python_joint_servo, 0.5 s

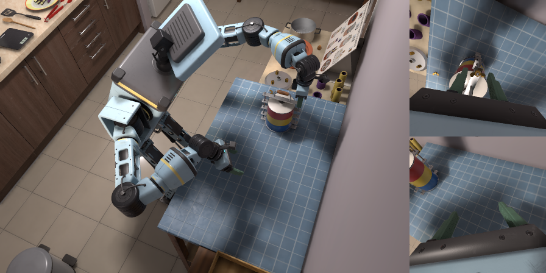R joints 122 62 -84 128 -105 64 35, 504 -193 205, 51 35 -78, 57 -82 1, 92. L joints 134 22 -103 57 -75 92 42, 649 202 205, 0 1 -100, 13 -99 -1, 44. Torso joints 387. Base. Camera 760 -824 1376, -30 49 -82, 91 41 -9
right.servo_j([2.126, 1.088, -1.466, 2.237, -1.825, 1.115, 0.614])
right.gripper.move(0.092)
left.servo_j([2.332, 0.380, -1.794, 1.000, -1.306, 1.604, 0.726])
left.gripper.move(0.044)
torso.move(0.387)
base.move(0.000, 0.000, 0.000)

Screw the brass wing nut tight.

left.servo_j([2.335, 0.380, -1.800, 0.999, -1.300, 1.603, 0.905])
left.gripper.move(0.004)
